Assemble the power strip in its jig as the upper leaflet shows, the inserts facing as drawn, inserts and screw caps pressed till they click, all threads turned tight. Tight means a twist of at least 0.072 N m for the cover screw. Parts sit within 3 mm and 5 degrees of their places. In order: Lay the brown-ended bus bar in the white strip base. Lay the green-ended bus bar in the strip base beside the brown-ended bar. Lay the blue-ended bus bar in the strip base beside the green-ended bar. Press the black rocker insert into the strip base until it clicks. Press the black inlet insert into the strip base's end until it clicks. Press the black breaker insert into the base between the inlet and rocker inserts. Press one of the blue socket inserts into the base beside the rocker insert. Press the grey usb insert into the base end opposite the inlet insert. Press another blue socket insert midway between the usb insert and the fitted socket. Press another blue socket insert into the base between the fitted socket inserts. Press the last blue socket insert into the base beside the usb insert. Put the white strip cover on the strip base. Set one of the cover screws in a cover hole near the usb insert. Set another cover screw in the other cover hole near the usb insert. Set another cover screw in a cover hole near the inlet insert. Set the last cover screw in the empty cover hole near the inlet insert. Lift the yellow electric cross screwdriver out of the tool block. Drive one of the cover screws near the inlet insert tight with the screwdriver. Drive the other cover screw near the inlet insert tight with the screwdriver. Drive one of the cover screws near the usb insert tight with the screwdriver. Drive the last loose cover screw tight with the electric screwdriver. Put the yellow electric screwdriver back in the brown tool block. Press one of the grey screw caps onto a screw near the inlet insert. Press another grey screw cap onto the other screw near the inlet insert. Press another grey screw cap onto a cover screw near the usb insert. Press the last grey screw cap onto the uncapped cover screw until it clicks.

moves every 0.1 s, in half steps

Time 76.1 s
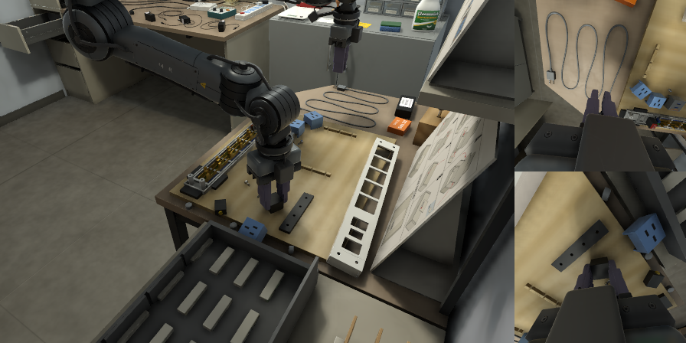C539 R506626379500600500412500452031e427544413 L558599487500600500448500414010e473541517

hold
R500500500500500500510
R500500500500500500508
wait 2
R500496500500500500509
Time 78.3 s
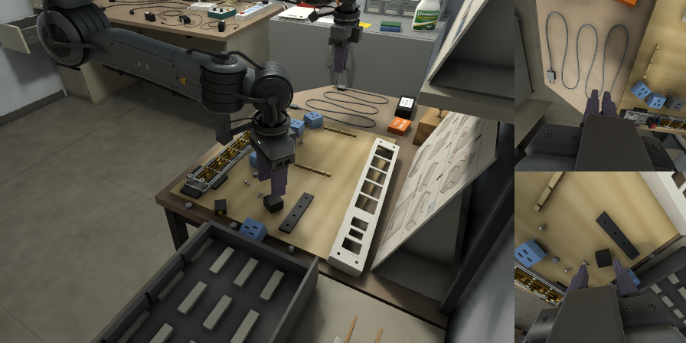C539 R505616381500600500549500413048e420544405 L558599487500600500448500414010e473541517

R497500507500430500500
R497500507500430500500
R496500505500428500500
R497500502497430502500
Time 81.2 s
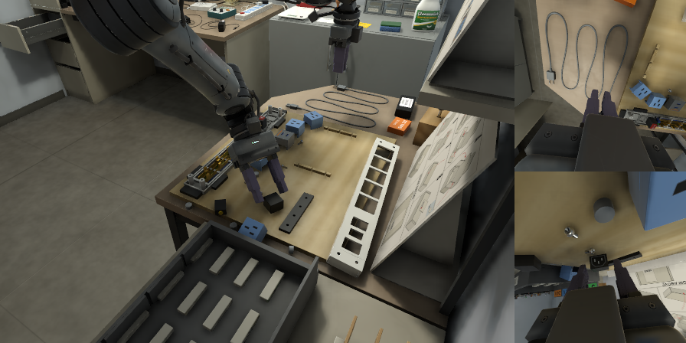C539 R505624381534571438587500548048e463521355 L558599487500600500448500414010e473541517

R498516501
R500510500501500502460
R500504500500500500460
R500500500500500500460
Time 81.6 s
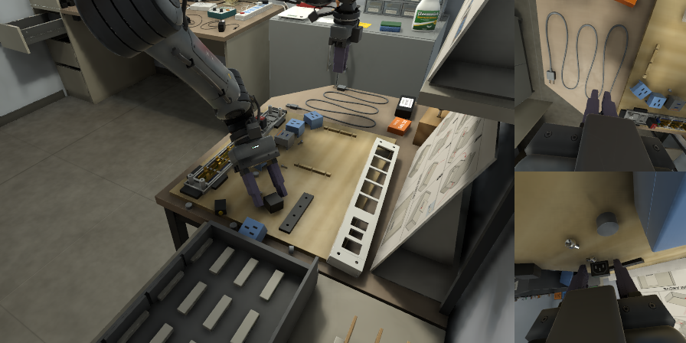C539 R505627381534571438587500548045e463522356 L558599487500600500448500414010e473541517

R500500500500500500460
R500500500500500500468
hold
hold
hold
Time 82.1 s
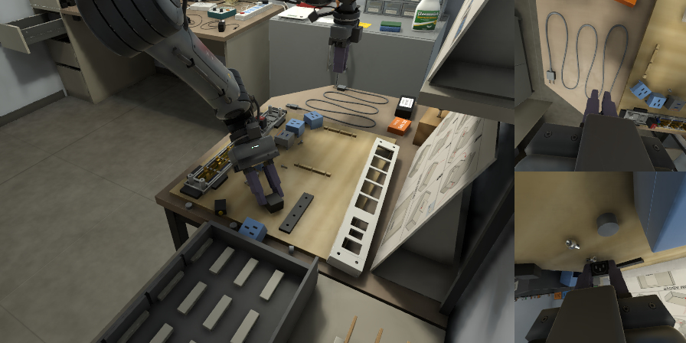C539 R505626381534571438587500549031e464522356 L558599487500600500448500414010e473541517

Re508500505
hold
R502494499
R499488498
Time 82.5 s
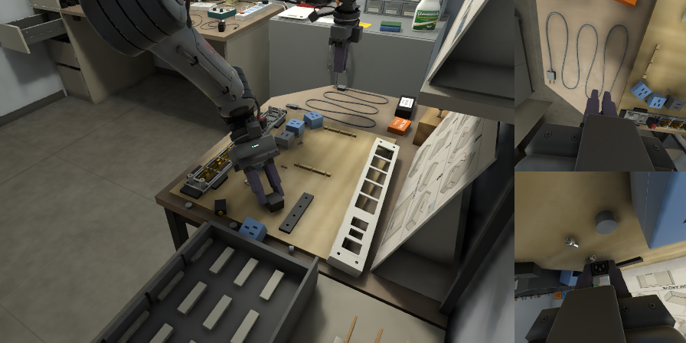C539 R505626381534571438587500548031e464522356 L558599487500600500448500414010e473541517

R499474498
R500462500
R499456505501502502500
R498456513505506504500
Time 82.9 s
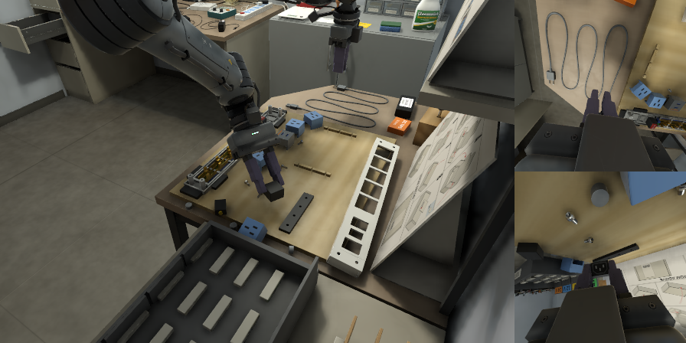C539 R505617382533572439588500548031e461520352 L558599487500600500448500414010e473541517

R498466536516512507500
R497478560528520511500
R495490578536526513500
R496498586540528513500
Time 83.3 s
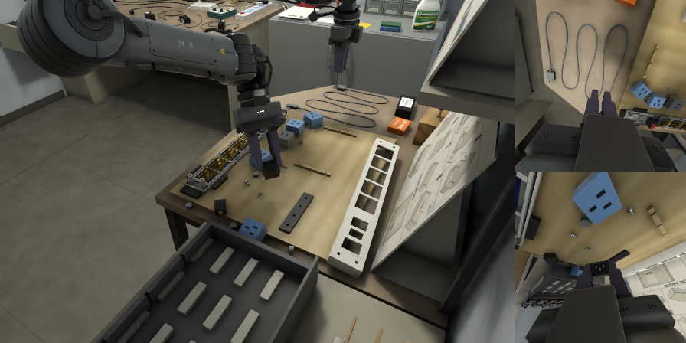C539 R504613396516587453595500532031e444529357 L558599487500600500448500414010e473541517

R500500593545530513500
R500502605551534511500
R499502615556540508500
R499500619559540504500
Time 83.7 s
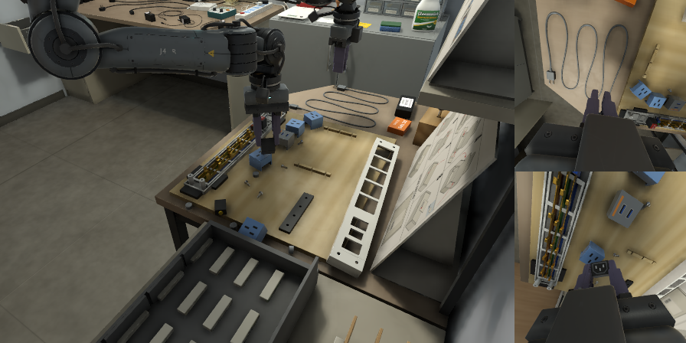C539 R504613420500599490600500506031e425543386 L558599487500600500448500414010e473541517

R502498620558540500500
R505496621558540495500e462494647
R508494619559542490500
R510492618559542485500
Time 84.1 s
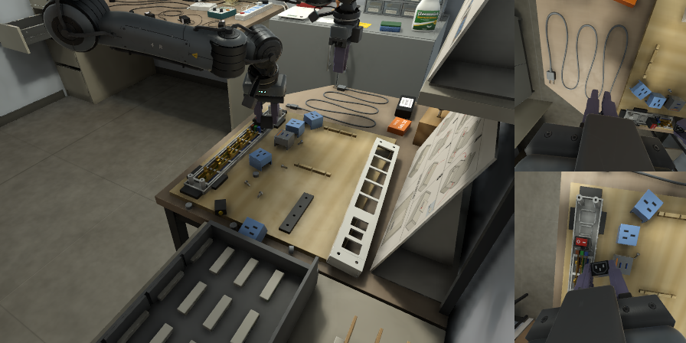C539 R505612446509594534597500475031e415542420 L558599487500600500448500414010e473541517

R509492616555540483500
R512494605549536480500e476476557
R512500586541530480500e479486524
R507514559528520485500e487496501
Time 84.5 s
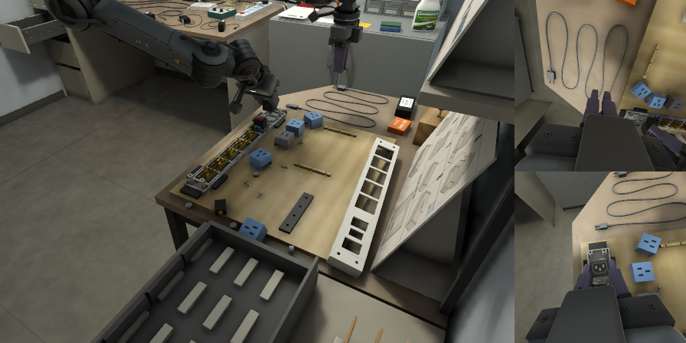C539 R507612468532575558587500451031e410536435 L558599487500600500448500414010e473542517

R506524536517512490500e497506483
R504532514
R500534500
R500524500
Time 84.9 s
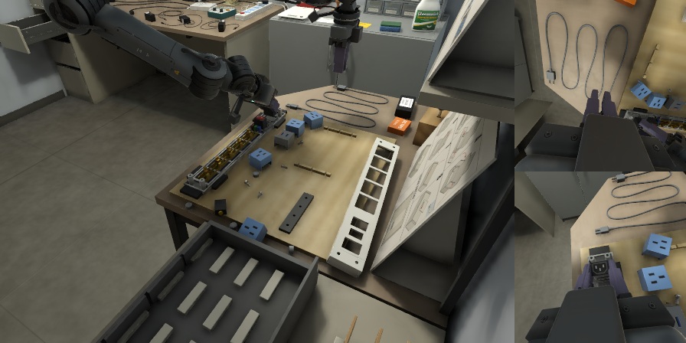C539 R508619471536571560586500448031e411538432 L558599487500600500448500414010e473542517

R500514500
hold
R499502498
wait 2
R500502500
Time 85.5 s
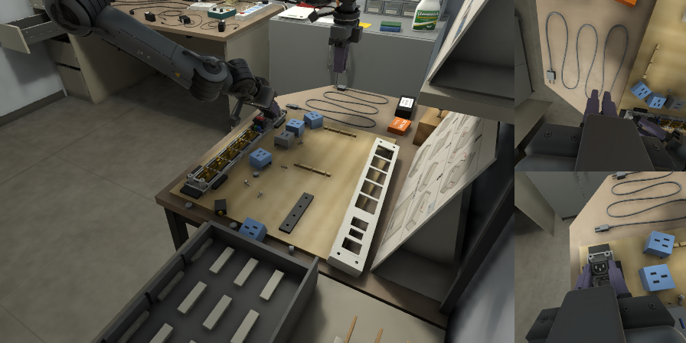C539 R508620471536571560586500448031e412538432 L558599487500600500448500414010e473542517

R501504502
R501504502502500499500
R501506502
R500506500
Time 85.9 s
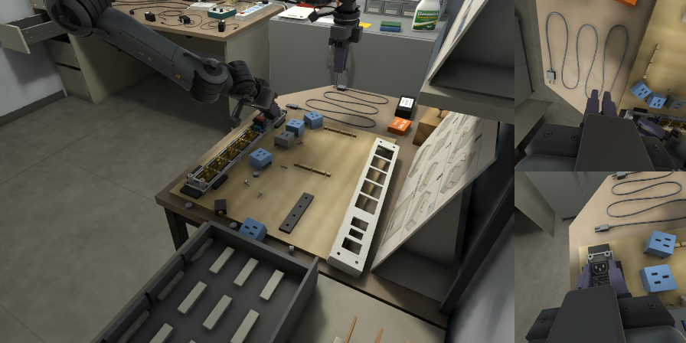C539 R508621471537570561586500448031e412538431 L558599487500600500448500414010e473542517

R502504499
hold
hold
R500500500
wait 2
R500502500
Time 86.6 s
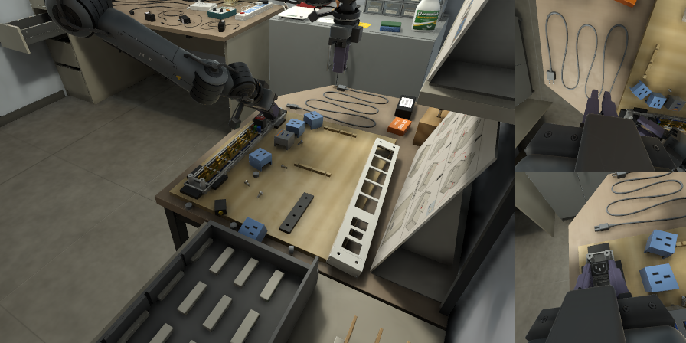C539 R508622471537570561586500448031e413538431 L558599487500600500448500414010e473542517

R500504500
R500506500
R500510500
R500514500
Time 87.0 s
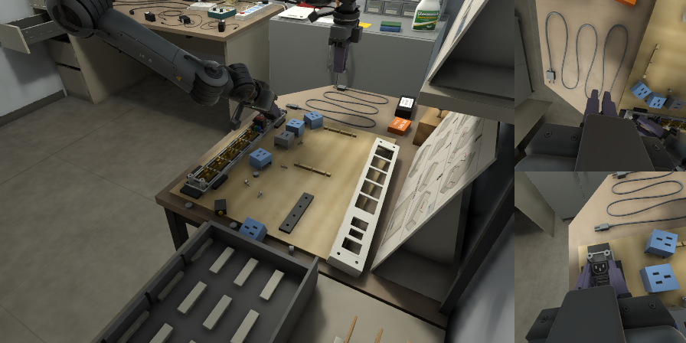C539 R508622471537570561586500449031e413539431 L558599487500600500448500414010e473542517

hold
R500514500498502501500
R500512500
R500508500
R500504500
R500502500
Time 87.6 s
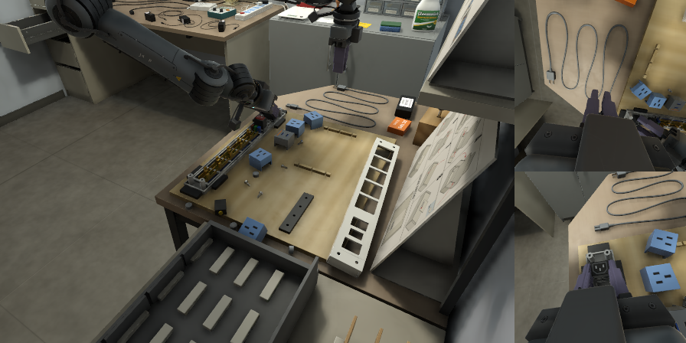C539 R508622471537570561586500448031e413539431 L558599487500600500448500414010e473542517

hold
hold
R500502500498502501510
R500502500498502501508
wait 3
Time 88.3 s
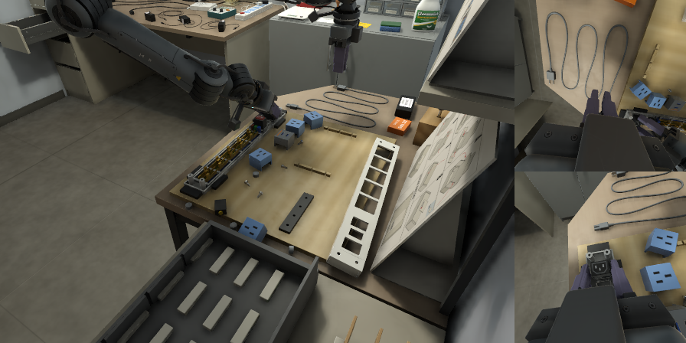C539 R508623471537571560585500448039e413539431 L558599487500600500448500414010e473542517

R500500500500500500500
R500494500
R502486499
R500476496
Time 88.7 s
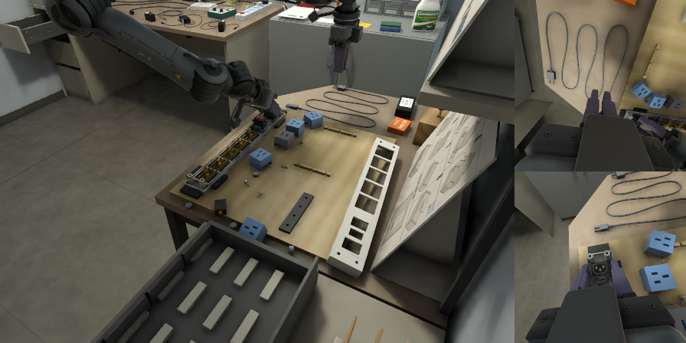C539 R508620471537570561585500448039e412538431 L558599487500600500448500414010e473542517

R496464489500498500500
R489462469498494501500e487496498
R482470443497488502500e495504484
R474482418497482502500
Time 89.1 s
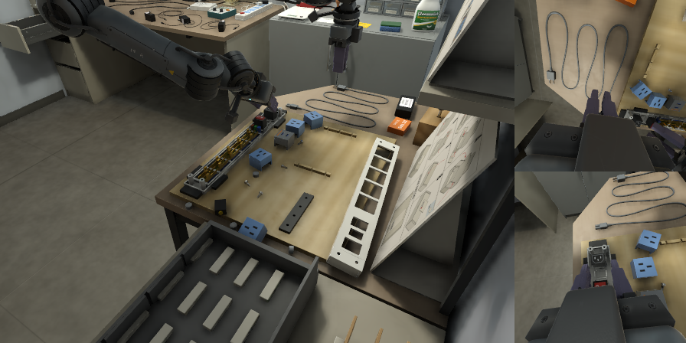C539 R504613462532572562589500454039e409538430 L558599487500600500448500414010e473541517

R468492396495478503500
R463498384495476503500
R463502380495476503500e517520392
R462502378495476503500e509512352
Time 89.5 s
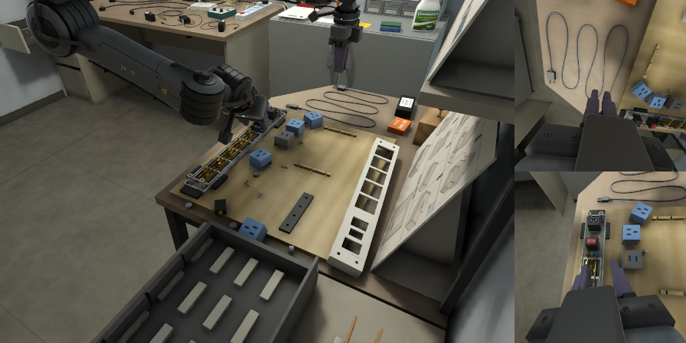C539 R497613437521575563595499469039e412542413 L558599487500600500448500414010e473542517

R461502377495476503500e505496329
R459502378495476503500e506478331
R460502379494476501500e509462340
R461500381494476501500e513448352
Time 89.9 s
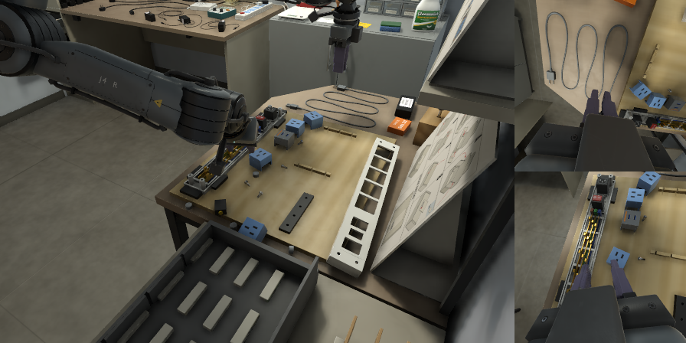C539 R488613410508579561599500487039e413538377 L558599487500600500448500414010e473542517

R461500381494476501500e517438366
R463502384496476500500e521436384
R466506392496478500500e524440408
R473514413496482500500e524452434
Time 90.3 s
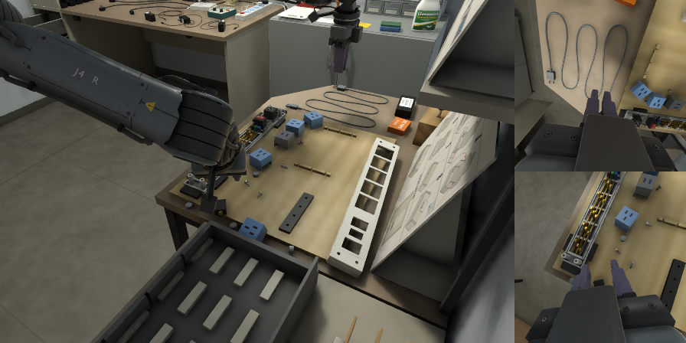C539 R480614386498581558600500504039e417525351 L558599487500600500448500414010e473541517

R483522440496488500500e523470461
R489524467e519488481
R494522487500498500500
R499514498
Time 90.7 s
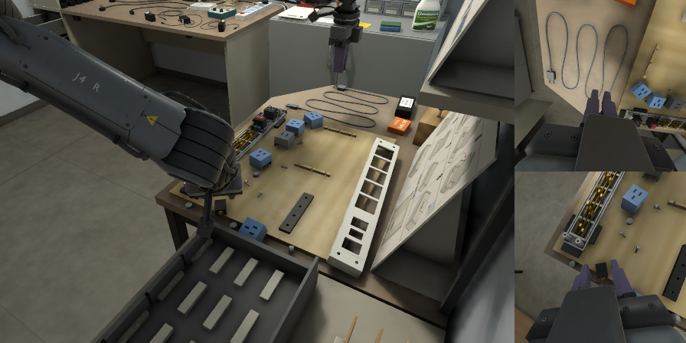C539 R478619379495582558600500508039e421521346 L558599487500600500448500414010e473542517

hold
hold
hold
R499506498
R499510498
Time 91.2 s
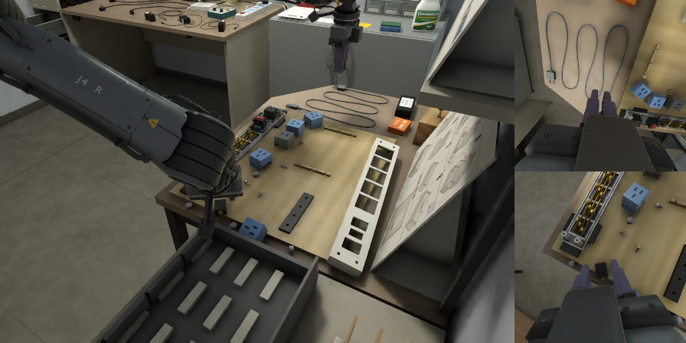C539 R478620379495582557600500508039e422521346 L558599487500600500448500414010e473542517

R499516498
R499522498
R499526498
R500524500
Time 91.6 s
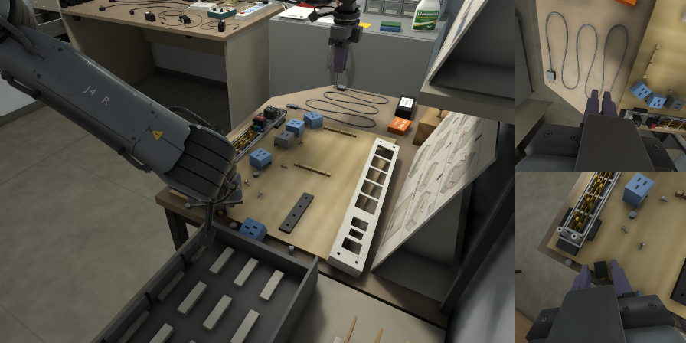C539 R478625379495582558600500508039e424523348 L558599487500600500448500414010e473542517

R500518500
R500510500498498501461
R500504500
R502502499500500500500
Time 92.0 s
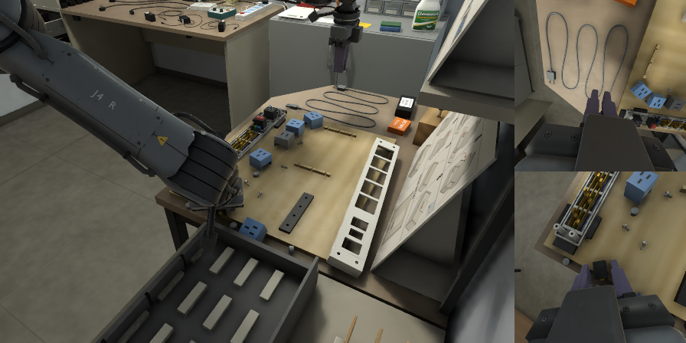C539 R478627379494582557600500509039e425524348 L558599487500600500448500414010e473542517

hold
R500500500
hold
hold
R500494500
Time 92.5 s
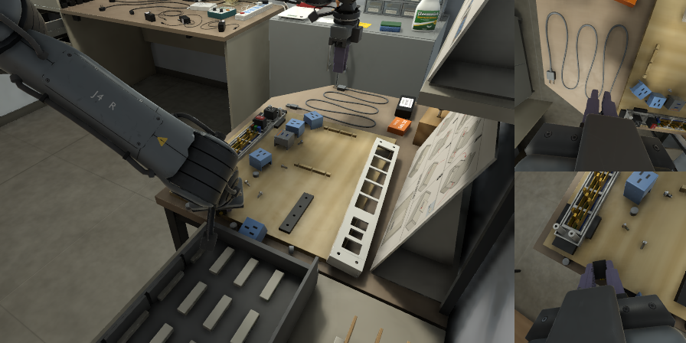C539 R478627379495582557600500509023e426524348 L558599487500600500448500414010e473542517

R500486500
R500472500
R500462500497500499500
R502462499492494498500
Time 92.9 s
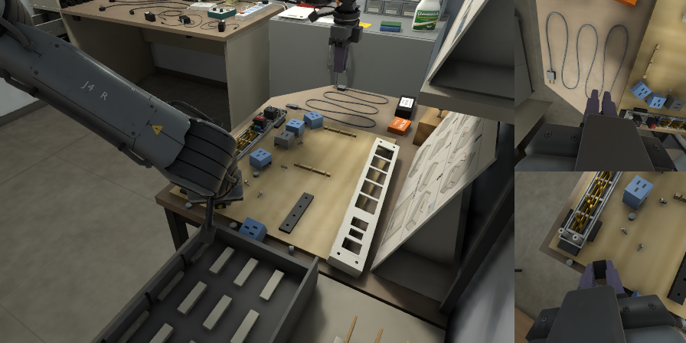C539 R478621379495583556600500509023e422522347 L558599487500600500448500414010e473542517

R503466501485488498500
R508478502469480495500
R510488501457472491500
R514494501450466486500
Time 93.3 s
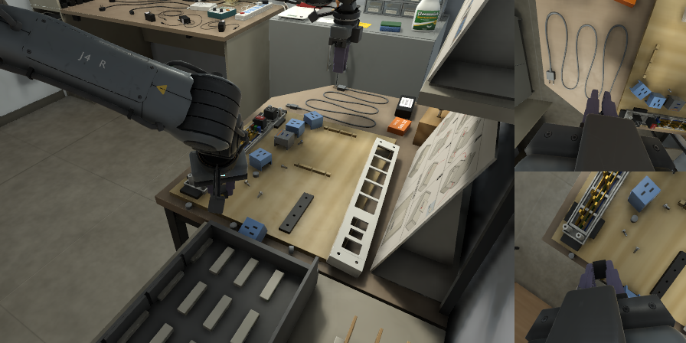C539 R479616379492593536597500524023e420519344 L558599487500600500448500414010e473542517

R519496500450460483500
R522498505459454483500
R524498509469448484500
R524498513484442489500
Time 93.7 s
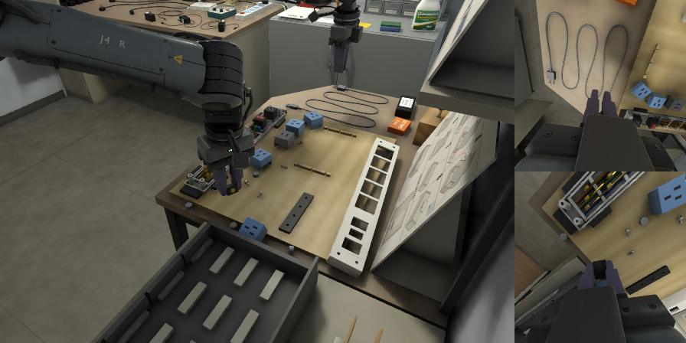C539 R484615380498600503583500556023e422520345 L558599487500600500448500414010e473542517

R522500517494436494500
R523500519498432497500
R522500522500430500500
R524500521500430500500
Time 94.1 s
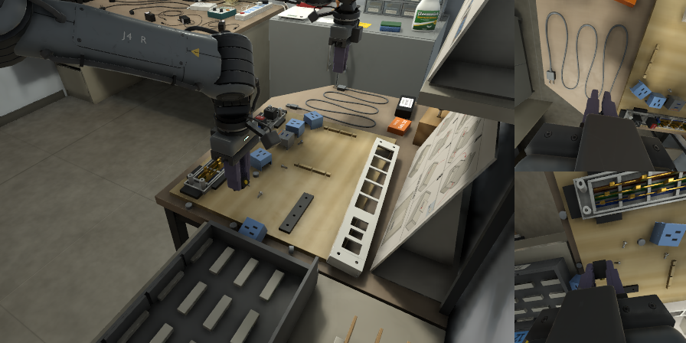C539 R489615384500600500545500589023e428521345 L558599487500600500448500414010e473542517

R524500521500432500500
R523502519499436494500
R526502520500440484500
R527502521502450468500
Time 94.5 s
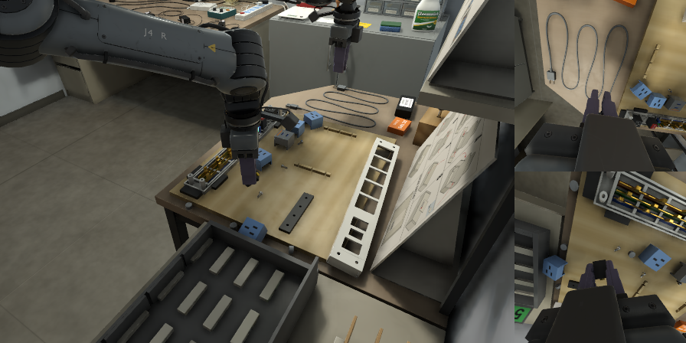C539 R494616388506600500497500600023e433520344 L558599487500600500448500414010e473542517

R529502520507462454500
R529500520512470446500e424472483
R529498517514474442500e430480493
R530496519518476438500
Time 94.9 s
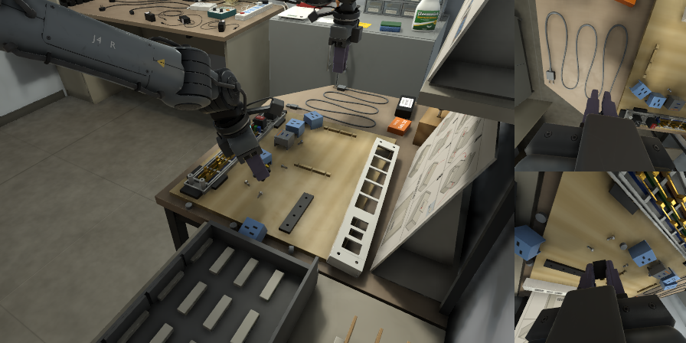C539 R501616393540591513471499596023e421515340 L558599487500600500448500414010e473541517

R530494519522476435500
R525498518522478443500
R519506516519480454500
R513516513515486470500
